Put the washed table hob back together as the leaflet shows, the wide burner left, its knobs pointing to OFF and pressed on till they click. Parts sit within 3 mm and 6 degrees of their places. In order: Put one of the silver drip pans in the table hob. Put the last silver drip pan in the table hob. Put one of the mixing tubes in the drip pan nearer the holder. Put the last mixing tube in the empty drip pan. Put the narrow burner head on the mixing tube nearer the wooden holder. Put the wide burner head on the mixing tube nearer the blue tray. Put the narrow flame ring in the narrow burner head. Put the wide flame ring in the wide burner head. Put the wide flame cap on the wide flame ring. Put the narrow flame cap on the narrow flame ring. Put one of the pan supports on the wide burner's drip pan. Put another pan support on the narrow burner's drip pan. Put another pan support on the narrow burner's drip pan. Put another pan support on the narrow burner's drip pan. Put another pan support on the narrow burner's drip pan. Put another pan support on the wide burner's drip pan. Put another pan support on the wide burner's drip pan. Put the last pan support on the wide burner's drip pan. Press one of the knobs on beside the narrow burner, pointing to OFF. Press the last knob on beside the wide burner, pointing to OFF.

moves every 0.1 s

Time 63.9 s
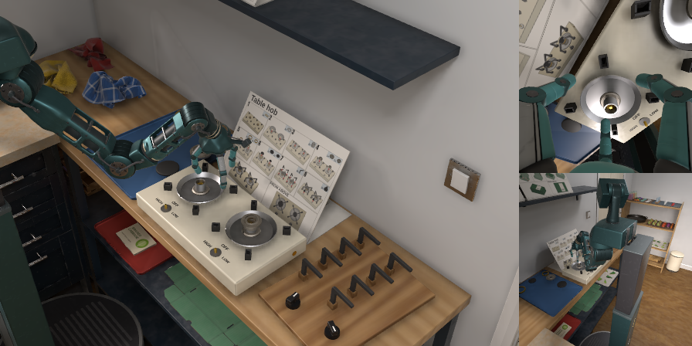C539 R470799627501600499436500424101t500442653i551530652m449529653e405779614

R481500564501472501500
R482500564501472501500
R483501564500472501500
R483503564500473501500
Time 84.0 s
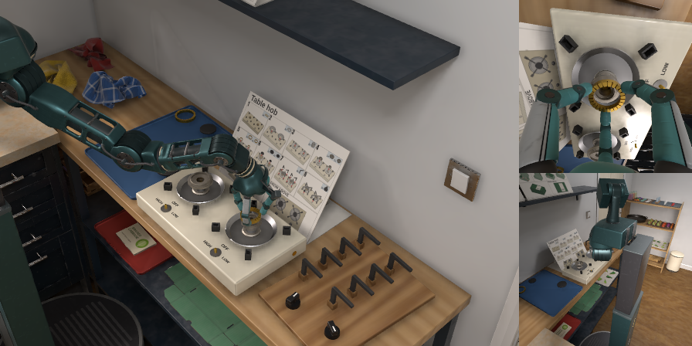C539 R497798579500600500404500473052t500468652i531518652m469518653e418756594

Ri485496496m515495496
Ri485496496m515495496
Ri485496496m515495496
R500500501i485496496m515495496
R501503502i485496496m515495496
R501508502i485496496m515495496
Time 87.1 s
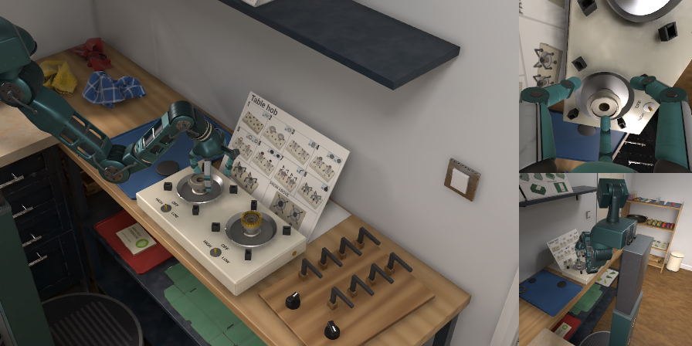C539 R466797620501600499411501455084t500450652i544525652m456525653e400783615

R477501564500488501500
R479501564500487501500
R481500564501487501500
R483500565501488500500
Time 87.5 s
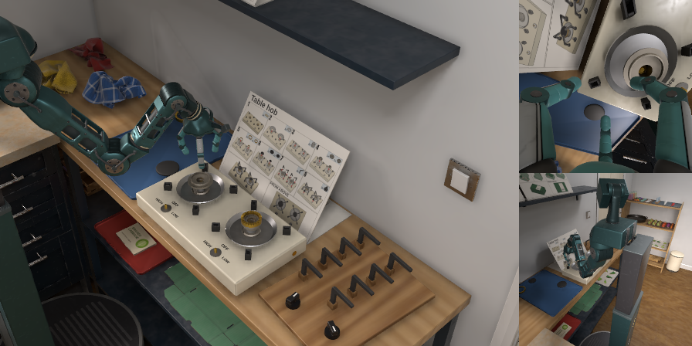C539 R457797646501600499420500440084t500450652i544525652m457525653e396785627

R484500565501488500500
R485500565501488500500
R486499566501488500500
R486500566501489500500
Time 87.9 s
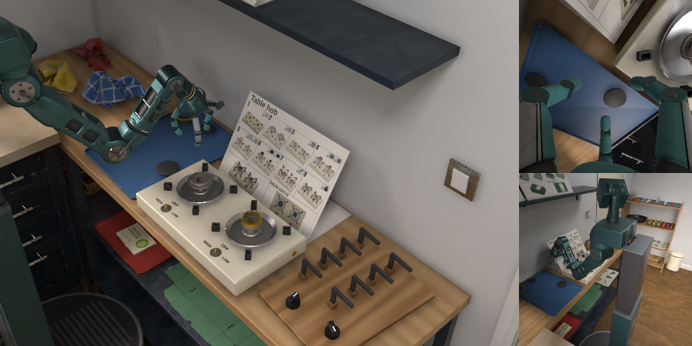C539 R451797670501600500430501429084t500450652i544525652m456525653e394784640

R486500566500489500500
R487500566500490500500
R487501566501490500500
R487503566501491500500
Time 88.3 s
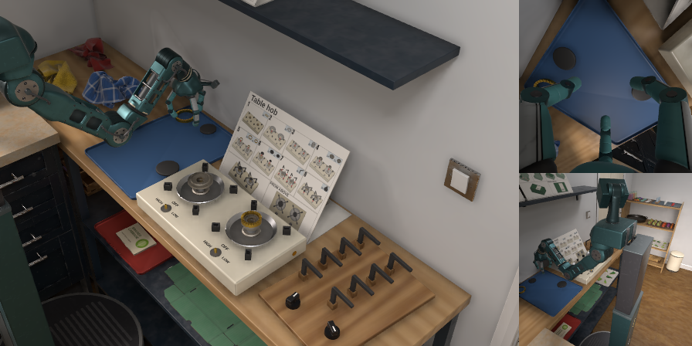C539 R445797701500600499443500418084t500450652i544525652m456525653e393778654

R487505565501491499500
R487508563501492499500
R488514559501493499500
R489519555502494500500
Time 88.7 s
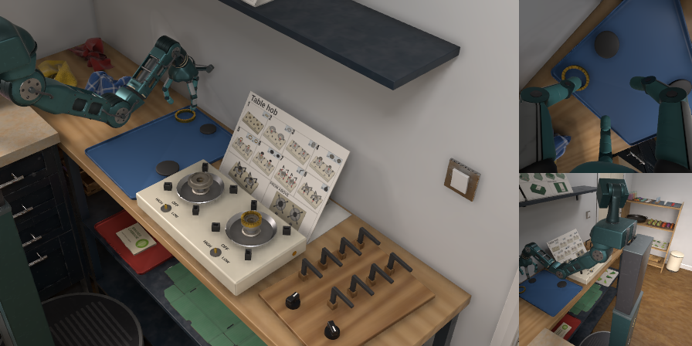C539 R439801727501600499453500412084t500450652i544525652m456525653e390770667

R491525546502495500500
R493530537501496499500
R496532526501498499500
R498531516
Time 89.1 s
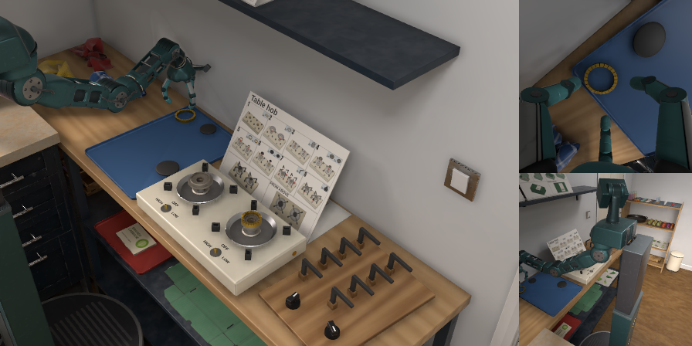C539 R435812744501600500459500409084t500450652i544525652m456525653e389763675

R500526507
R501520501
R502511499
hold
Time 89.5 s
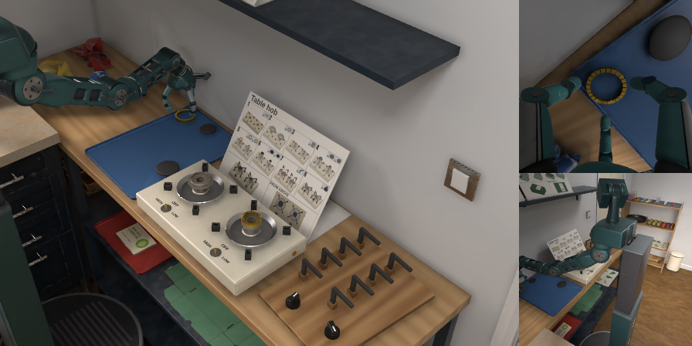C539 R435821746501600501459501409084t500450652i544525652m456525653e388762676

hold
R500500500
hold
hold
R500504499
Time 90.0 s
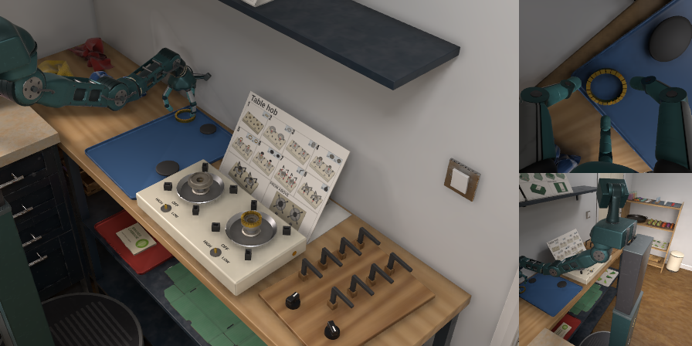C539 R435821746501600501458501409084t500450652i544525652m456525653e388763676

R500509499499500501500
R500515499
R500515500
R500514500
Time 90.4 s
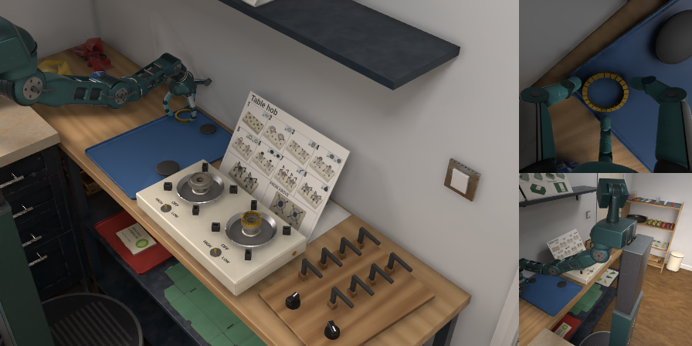C539 R435826745500600500458500409084t500450652i544525652m456525653e389761676

R500509500
R500505500
R500502500
hold
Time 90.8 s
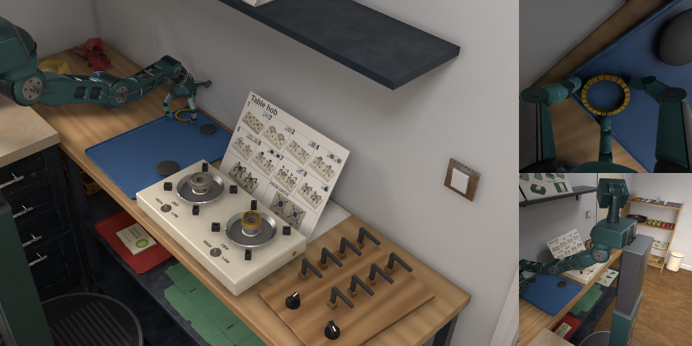C539 R435828745500600500458500409084t500450652i544525652m456525652e389760677

hold
Rt500505500i496497500m504497500
hold
Rt500505500
Rt500505500i496498500m504497500
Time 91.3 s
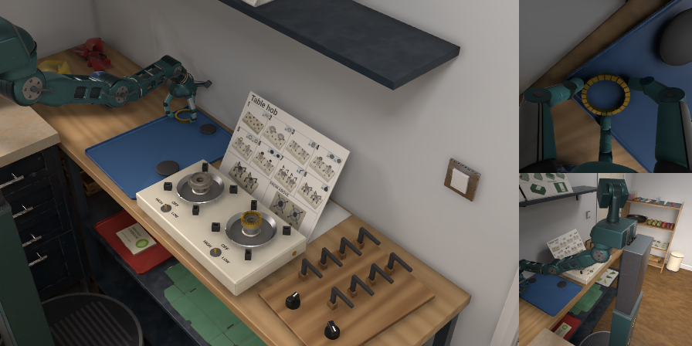C539 R435828745500600500458500409077t500455652i541524652m458524652e389760677

Rt500505500i496498500m504498500
Rt500500501i496498500m504498500
Rt500499500i499500500m504498500
Rt500498500m504497500
hold
Rt500504499i496498499
Rt500508499i491495499m508495499
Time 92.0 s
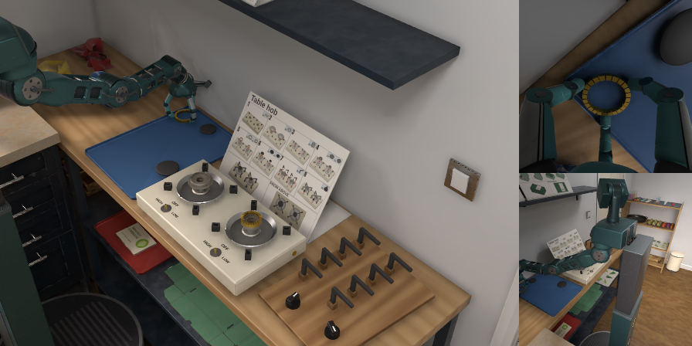C539 R435828745500600500458500409074t500455653i540523652m461523653e389760677

Rt500512498i486492497m513492497
Rm514492497
hold
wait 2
R501494498
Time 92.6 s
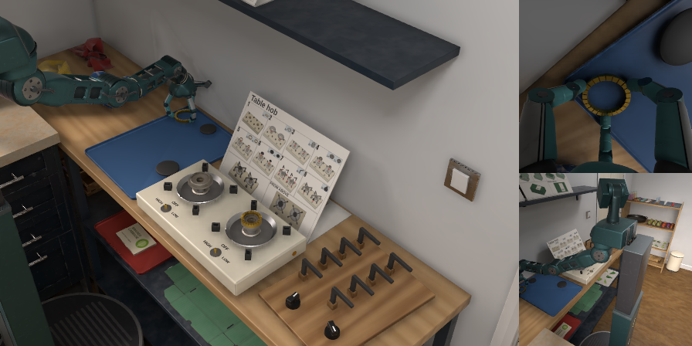C539 R435828745500600500458500409070t500459652i539522652m462522652e389760677

R501486494
R504478485500501500500
R505476474500502500500
R507476462500504500500
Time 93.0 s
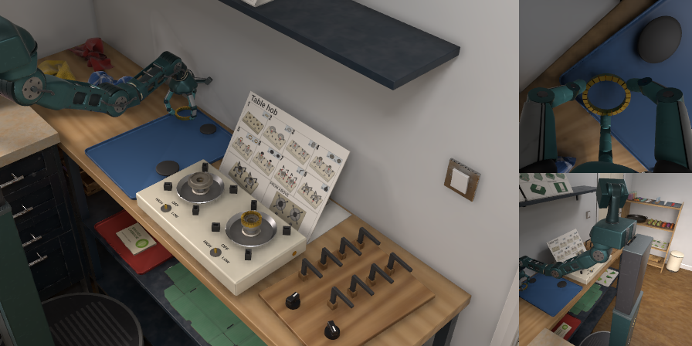C539 R436821740500600500457500410070t500459652i539522652m462522652e388768671

R508478454500505500500
R510481447499505500500
R511483443499505501500
R511484439499506501500
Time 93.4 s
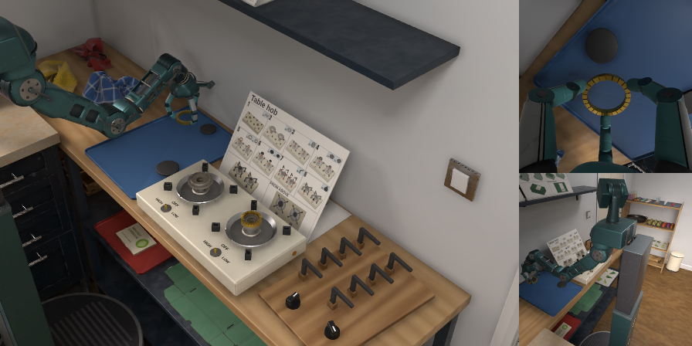C539 R440813719501600501451501413070t500459652i539522652m462522652e388778659

R512485436499507501500
R512486434499507500500
R513487433499508500500
R513487433499509501500
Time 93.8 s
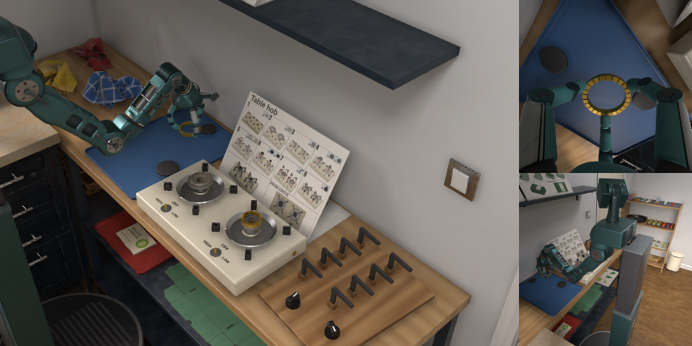C539 R445808696501600501443501418070t500459652i539522652m462522652e389785646

R513487433499509501500
R513487433499510500500i486494497m513493497
R512488433500511500500i486494497m513493497
R512488433500511501500i486494497m513493497
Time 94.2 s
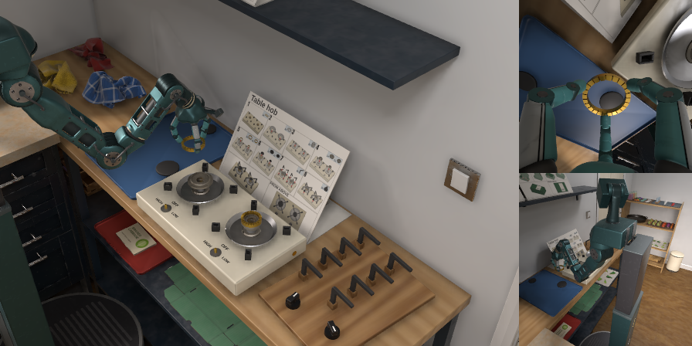C539 R450802668501600500432501426070t500459652i539522652m462522652e391787634

R512489434499512501500i486494497m513494497
R513489437499512500500i486494497m513494497
R512491441499512500500i486494497m513494497
R510493449499511500500i486494497m513494497
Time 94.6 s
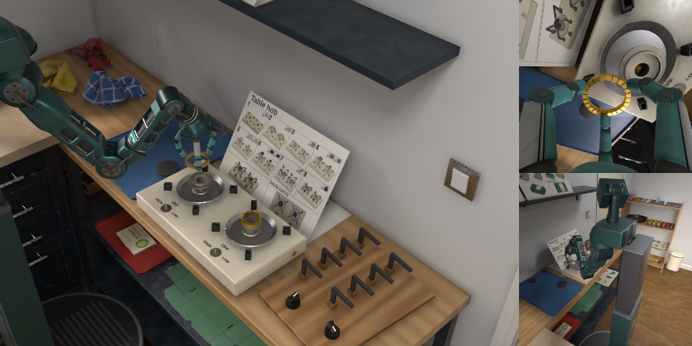C539 R456798638500600501420501440070t500459652i539522652m462522652e395787622

R508496458499509500500i486494497m513494497
R505501471499506500500i486494497m513494497
R503505483500504500500i486494498m513494498
R501505493i486494498m513494498
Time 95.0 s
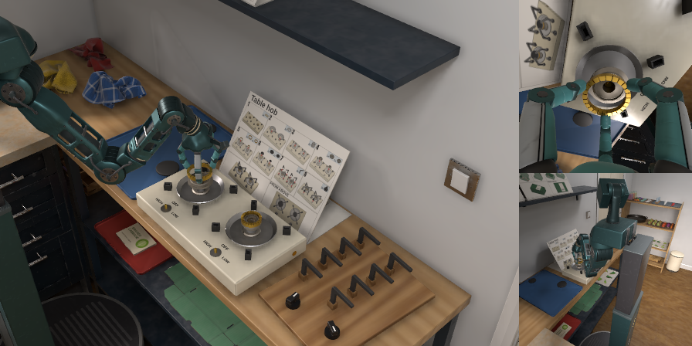C539 R458798625500600500414500449070t500459652i539522652m462522652e396786616

Ri486494497m513494497
R500499500499500500500i486494497m513494497
Ri486494497m514494497
Ri486494497m513494497
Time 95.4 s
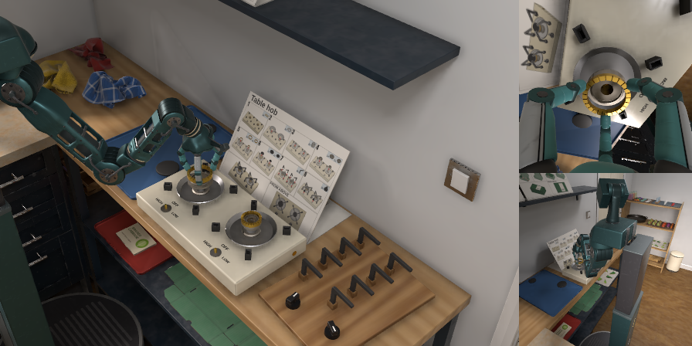C539 R459798624500600500414500449070t500459652i538522652m462522652e396786616

Ri486494497m513494497
R500500500i486495497m513494497
R500504499i486495497m513494497
R499508498i486495497m513494497
R499510498i486495497m513494497
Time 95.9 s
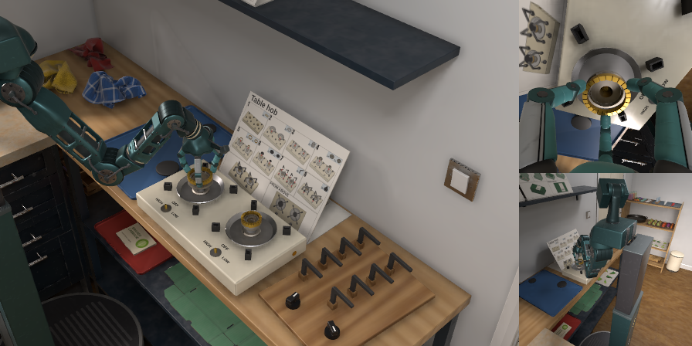C539 R458801624500600500414500449070t500459652i538522652m462522652e395787616

R499510499i486495497m513494497
Ri486495497m514494497
R500502501i486495497m514494497
Ri486495497m513494497
Ri486495497m513494497
R500501500t500509498i486495497m513494497
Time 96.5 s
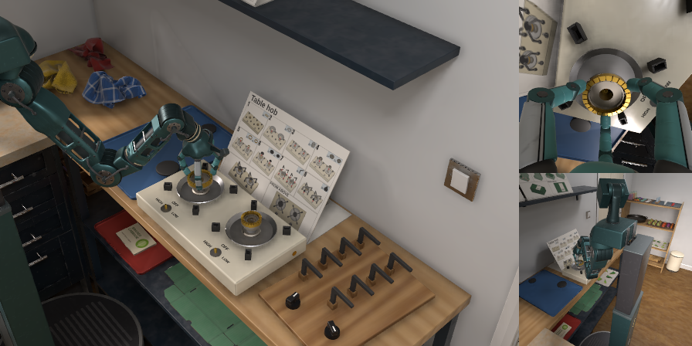C539 R458802624500600500414500449070t500459652i538522652m462522652e393788616

Rt500501501i492498500m507498500
Rt500486504i505505503m494505503
Rt500469503i523514503m477514503
Rt500461499i529517500m470517500
Rt500473497m475514498
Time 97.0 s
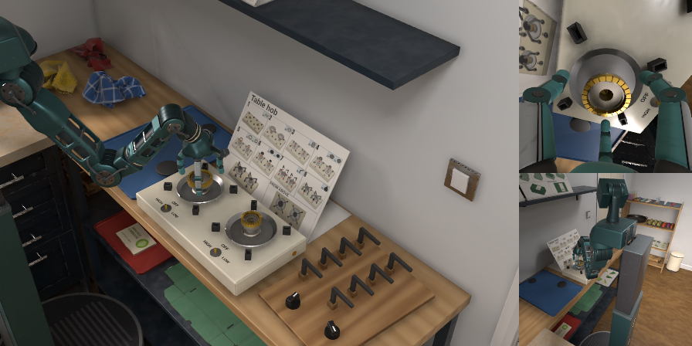C539 R458803624500600500414500449127t500425655i561535655m439535655e393788616

Rt500486497i517510496m483510496
Rt500495499i509505498
Rt500496499m495503499
Rt500497499
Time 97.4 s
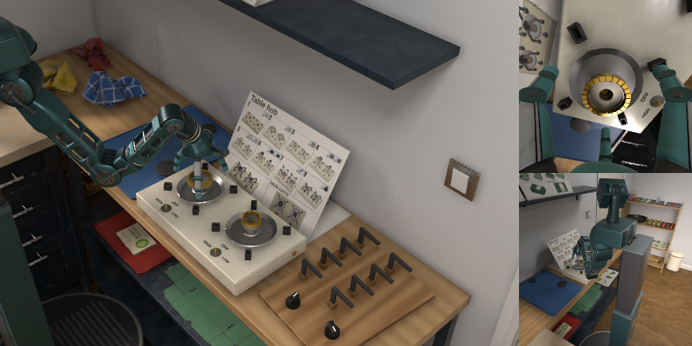C539 R458803624500600500414500449148t500416653i573542652m427542652e393788616

Rt500498499
R500499500t500506500i497498500m503498500
R500494500t500512500i493496500m508495500
R500489501t500513500i490494500m510494500
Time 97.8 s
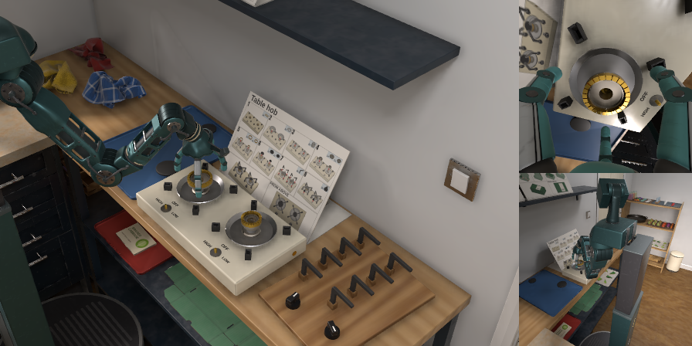C539 R458801624500600500414500449139t500424653i568539653m432539653e394788616

R498488503500499500500t500510500i490494500m510494500
R494490506t500506500i490494500m510494500
R490493511500498500500t500505500i490494500m510494500
R486495516500497499500t500504500i490494500m510494500
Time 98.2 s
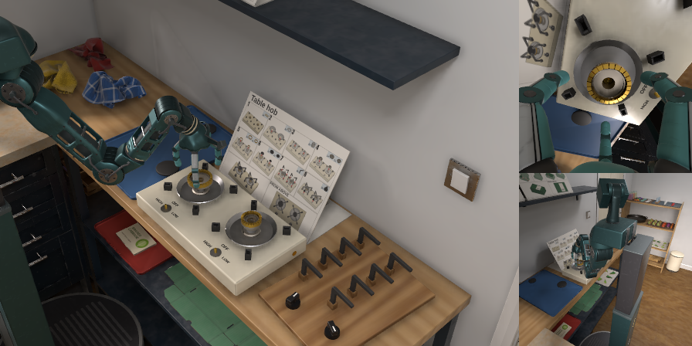C539 R456797627500600500415500447114t500433653i556532653m444532653e395787617

R481496521501495498500t500505500i490494500m510494500
R477497525501495498500t500507500i490494500m510494500
R474498528501495498500t500508500i490494500m510494500
R472499530502494498500t500509500i490494500m510494500
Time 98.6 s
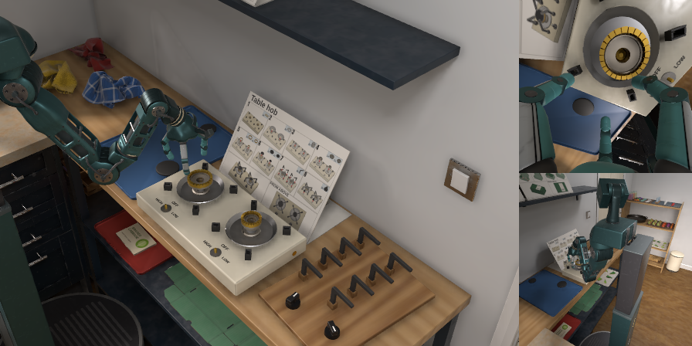C539 R446796638504600501419504441091t500441653i544526653m456526653e389790621

R472500531503494498500t500509500i490494495m510494495
R472502531503494497500t500509500i490494491m510494491
R472505530502494497500t500508500i490494487m510494487
R473509529502493497500t500511496i496498493m504498493
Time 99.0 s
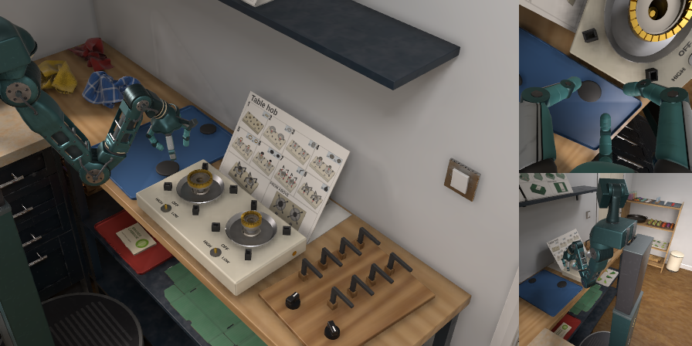C539 R434798650508600505425509434064t500451653i531518642m469518642e380795626

R476514527503494498500t500512491i496498493m504498493
R478519525504495498500t500512489i498499495m502499495
R482524520503496498500t500509489
R485527516503497498500t500504494i499499498m501499498
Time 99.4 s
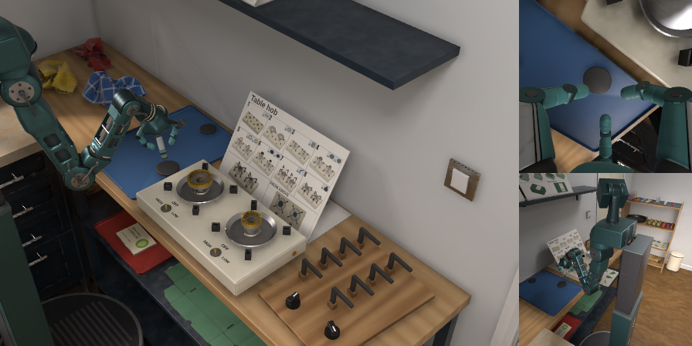C539 R426805659511599509430514430051t500465642i528516637m472516637e367799626

R489528511503498499500t500502497
R492528508502499499500t500501497
R496526505502500499500t500501502i496498499m504498499
R498523503t500499502i499500500m501500500
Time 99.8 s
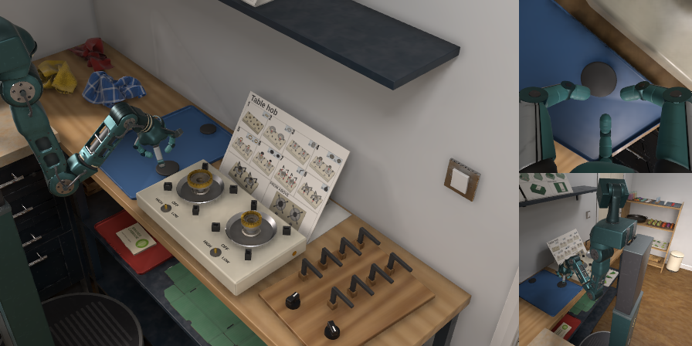C539 R423817663512598512431517429047t500467639i527515636m473515636e356802622

R499519501501500499500t500501500
R499516501501500499500t500501497i502501500m498501500
R499512500
R500508500
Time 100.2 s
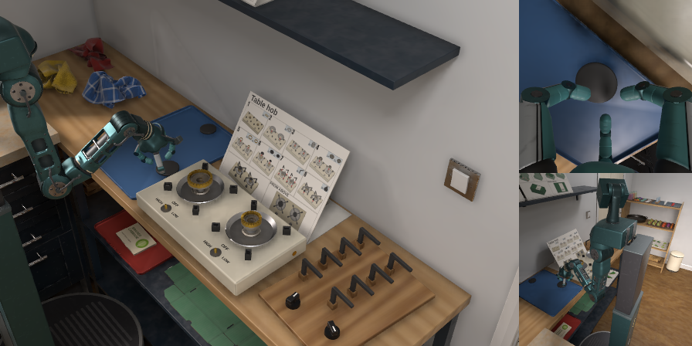C539 R422823664513598513431518430048t500468637i528516636m472516636e351802619

R500505500
R500502500
hold
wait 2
Rt500488505
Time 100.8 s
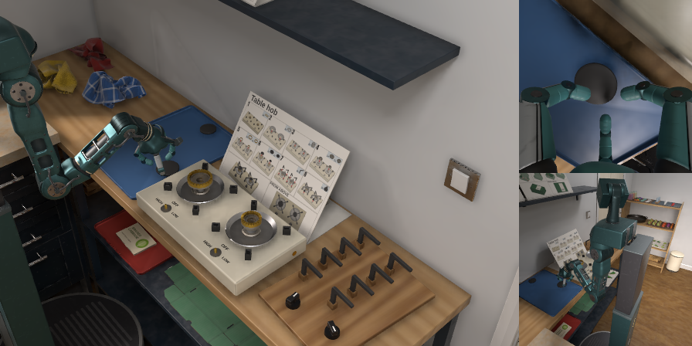C539 R423824664513598513431519430048t500467637i528516636m472516636e351802619

Rt500487505
Rt500488505
Rt500491504
Rt500493504
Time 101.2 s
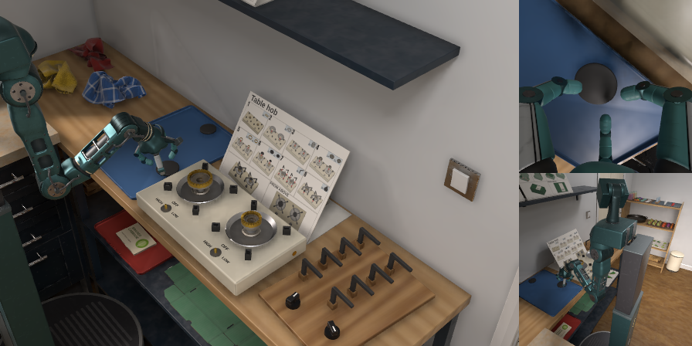C539 R423824664513598513431519430058t500452644i528516636m472516636e351802619

Rt500493504
Rt500494504
Rt500495504
Rt500495503
Rt500494503
Rt500493502
Rt500493502
Rt500495501
R500503500t500496501
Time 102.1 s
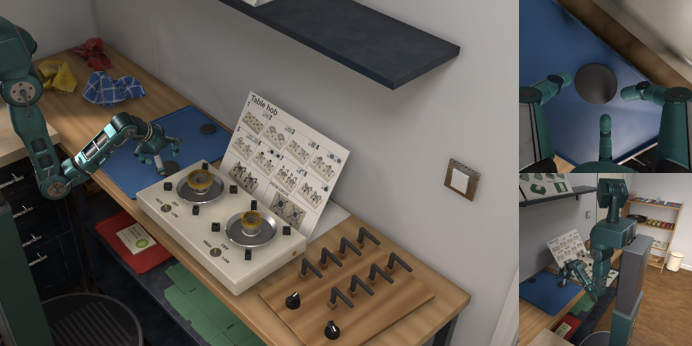C539 R423824664513598513431519430070t500436652i528516636m472516636e351802619

R500506501t500496501
R500509502
R501509502t500497500
R501511501t500497500
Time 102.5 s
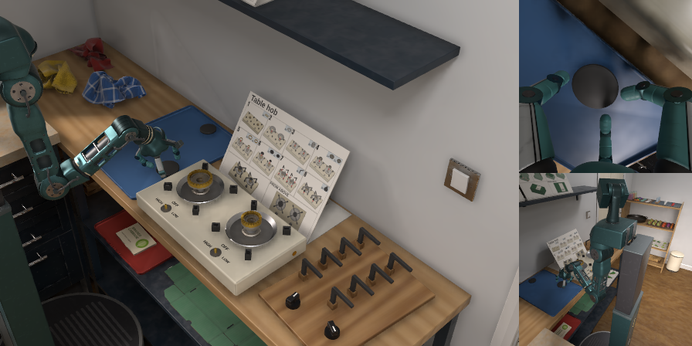C539 R423828664513598513431519430072t500432652i528516636m472516636e349803619

R500512500t500497500
R499510500
R499507500t500497500
R500503500
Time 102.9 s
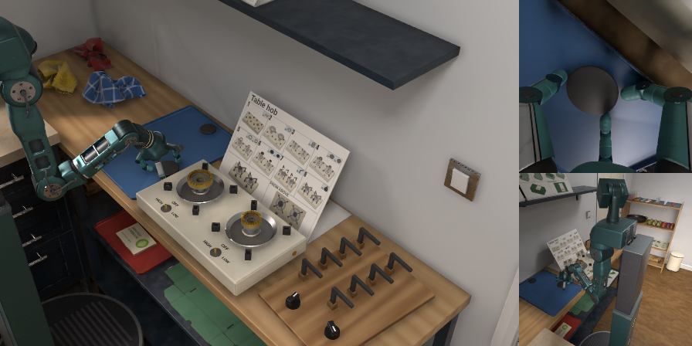C539 R423831664513598513431519430075t500428653i528516636m472516636e348803618

Rt500497500
Rt500497500
hold
Rt500510500i497498500m503498500
Rt500514500i495497500m505497500
Rt500514500
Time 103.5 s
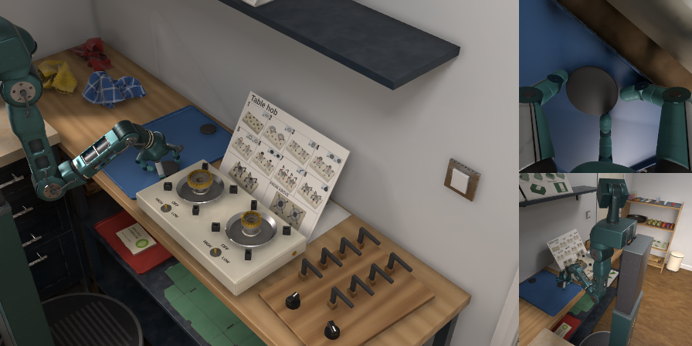C539 R423832664513598513431519430069t500432653i526515636m474515636e348803618

Rt500504500i496498500m504498500
Rt500508500i497498498m502499498
Rt500515500i493496496m507496496
Rt500522499i488493493m511493493
Rt500522499i488493493m512493493
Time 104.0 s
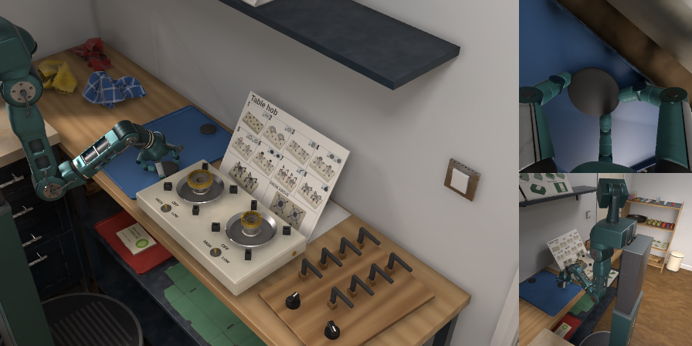C539 R423832664513598513431519430063t500436652i524514636m476514635e348803618

R500500500
Rm511494494
Rm511494495
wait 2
R500489500
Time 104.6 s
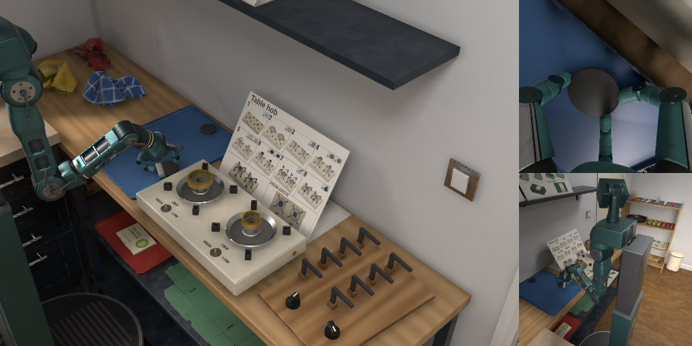C539 R423832664513598513431519430063t500436652i524514635m476514635e348803618

R501476499
R503460497500499500500
R505449493500498500500
R510444486500498500500
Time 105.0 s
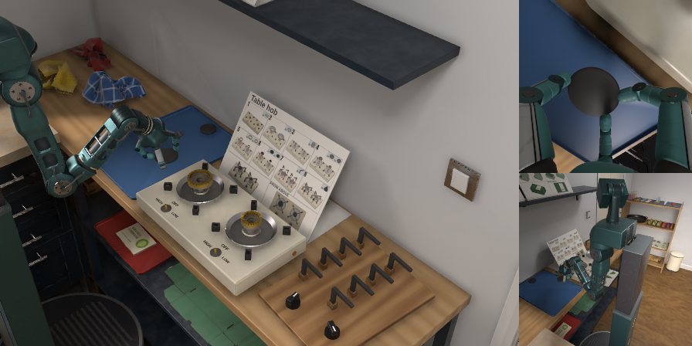C539 R424814662513598514433519429063t500436652i524514635m476514635e355802621

R516445478
R523454468499502501500
R528465460499505501500
R533479453499507501500
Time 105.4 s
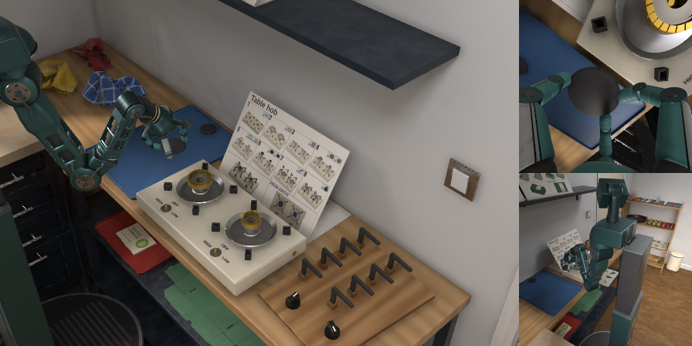C539 R434798649512598513430518431063t500436652i524514635m476514635e374798623

R535490450499507500500
R534497451500507500500
R532500454500507500500
R528502460500507499500
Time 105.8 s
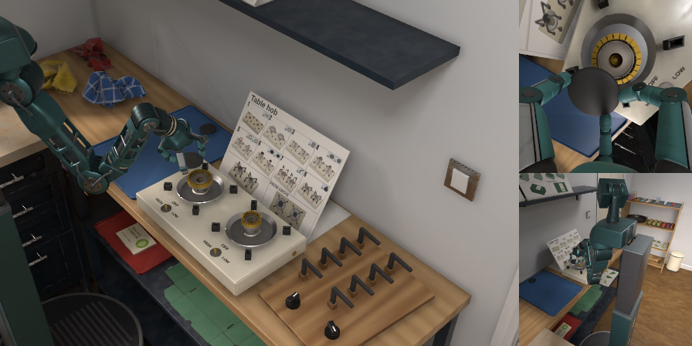C539 R448797629513599511423517439063t500436652i524514635m476514635e384794615

R522504468499506499500
R514506479499504499500
R508508488
R503506495
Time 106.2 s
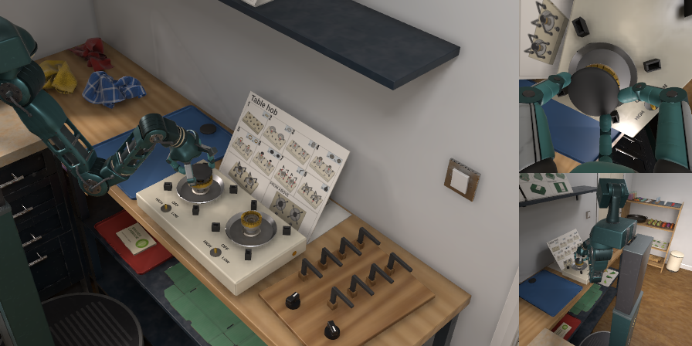C539 R454800621514599510420517442063t500436652i524514635m476514635e386793611

hold
hold
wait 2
R499503502
R499508502501501499500
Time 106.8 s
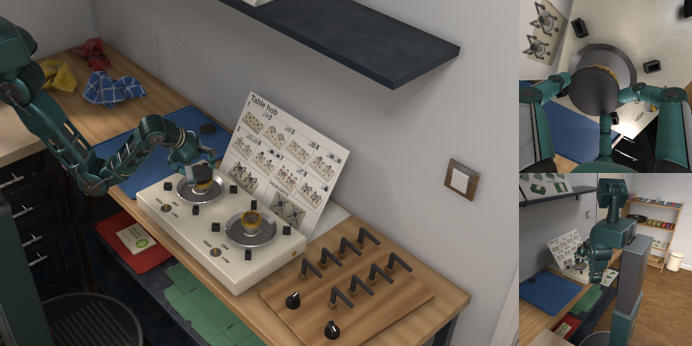C539 R454800621514599510420517442063t500436652i524514635m476514635e385793611

R499510501
R500508500t500521499i489494495m511495495
hold
hold
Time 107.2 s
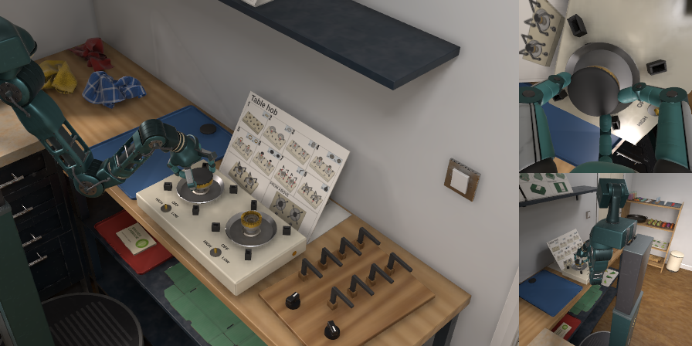C539 R454804621515598511420518443063t500436652i524514635m476514635e382794612

Rt500516500i492496497m508496497
Rt500505500i497498499m503499499
Rt500499500i500500501m500500501
R500500500t500499500i501501500m499501500
R500499500t500499500i502501500m498501500
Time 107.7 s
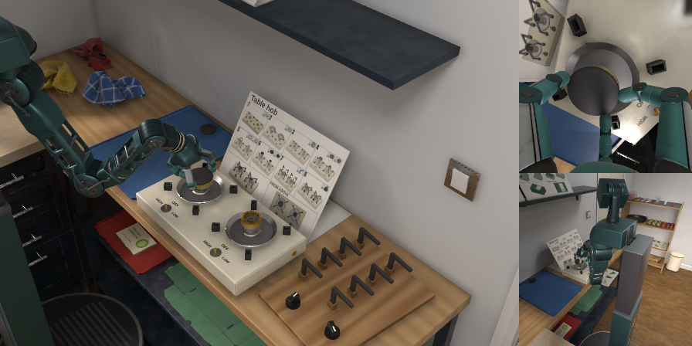C539 R454804621515598510420518443066t500433652i525514635m475514636e382794612

R500498501t500499500i502501501m498501500
R500494501t500495500i507504508m493504507
R500490500t500487500i518510518m483510518
R500489499t500485501i529517517m476514516
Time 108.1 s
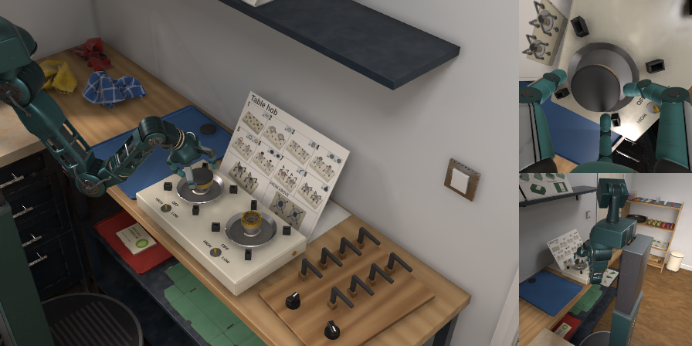C539 R454801621515598511420518443090t500425652i537521648m464521648e384794612

R500492500i525515509m475514509
R500495500t500494500i519511501m480512502
hold
hold
